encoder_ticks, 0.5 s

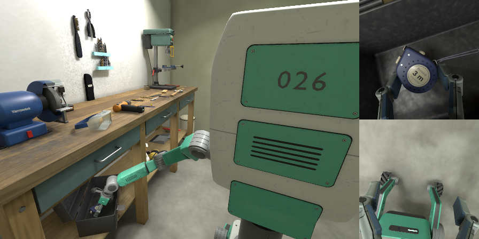R joints 103 -6 41 97 101 39 -88, 401 -8 199, 0 0 -100, 0 -100 0, 116. L joints 33 45 -36 61 -55 40 -9, -104 899 67, -27 40 -88, 82 57 0, 64. Torso joints 14. Base. Camera -657 78 958, 86 42 -31, 44 -90 3
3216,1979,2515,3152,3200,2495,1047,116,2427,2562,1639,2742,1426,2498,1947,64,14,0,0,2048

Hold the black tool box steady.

3216,1979,2515,3151,3201,2496,1046,116,2236,2602,1752,2480,1329,2532,2136,82,14,0,0,2048
